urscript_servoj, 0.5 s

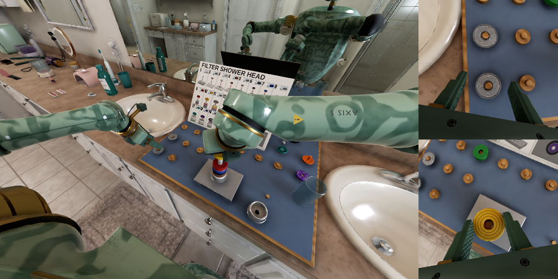R joints 110 2 -93 109 -135 92 50, 414 112 182, 39 26 -88, 55 -83 0, 45. L joints -36 83 32 121 92 -62 -156, 435 410 68, 45 -18 -88, -36 -93 1, 64. Torso joints 295. Base. Camera 157 34 493, 64 29 -71, 42 -91 0
servoj([1.9153, 0.0421, -1.6220, 1.9075, -2.3610, 1.5992, 0.8730]) # right
rq_move(150) # right
servoj([-0.6196, 1.4415, 0.5502, 2.1151, 1.6052, -1.0775, -2.7171]) # left
rq_move(107) # left
set_torso([0.295])
set_base([0.000, 0.000, 0.0000])

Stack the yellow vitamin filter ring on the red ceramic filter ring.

servoj([1.8900, 0.0407, -1.6461, 1.9136, -2.3908, 1.5839, 0.8937]) # right
rq_move(160) # right
set_base([0.000, 0.000, 0.0001])
